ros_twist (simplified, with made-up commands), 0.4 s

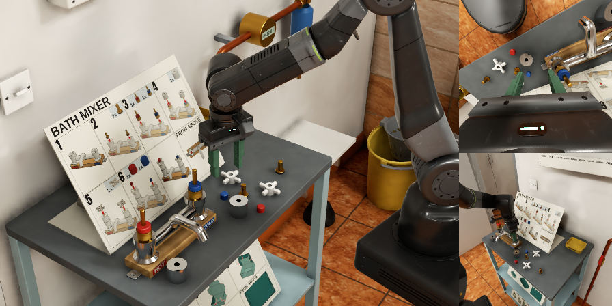R 429 265 140, 0 -1 -100, 17 99 -1, 50. Base. Camera -501 1161 1046, 59 -58 -56, -70 -72 0

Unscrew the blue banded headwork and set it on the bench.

twist: {linear: {x: 0.029, y: 0.057, z: 0.092}, angular: {x: 0.02, y: 0.00, z: -0.75}}
gripper: {position: 0.050}
cmd_vel: {linear: {x: 0.000, y: 0.000}, angular: {z: 0.000}}
